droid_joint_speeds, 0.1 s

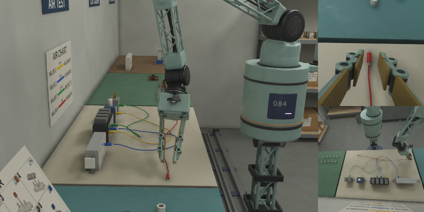R joints 65 61 132 -45 -50 -14, 474 -521 923, 65 -12 -75, -16 -99 1, 33. Torso joints 342. Base. Camera 1775 -593 1484, -96 2 -27, 2 100 2

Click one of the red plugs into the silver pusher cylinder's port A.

[-0.02, 0.03, -0.02, 0.03, -0.01, -0.02, 0.81, 0.000, 0.000, 0.000, 0.00]
